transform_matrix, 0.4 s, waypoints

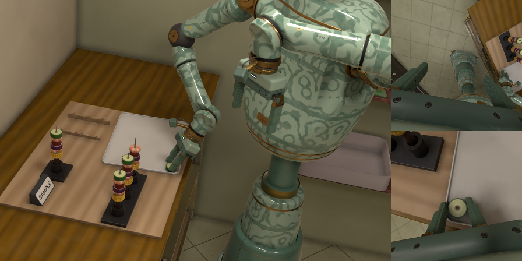R 244 -284 40, 47 -18 -87, -36 -93 0, 37. L 410 211 560, 0 0 -100, 0 -100 0, 110. Base. Camera 1271 1033 1254, -54 -64 -54, -80 58 12
right matrix: 0.807 -0.360 0.468 0.244 -0.313 -0.933 -0.179 -0.284 0.501 -0.002 -0.866 0.040; gripper: 0.037
left matrix: 1.000 0.000 -0.001 0.410 0.000 -1.000 0.000 0.211 -0.001 0.000 -1.000 0.560; gripper: 0.110
base: 0.000 0.000 0.000

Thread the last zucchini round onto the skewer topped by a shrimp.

right matrix: 0.808 -0.360 0.467 0.244 -0.317 -0.933 -0.173 -0.284 0.498 -0.008 -0.867 0.037; gripper: 0.028
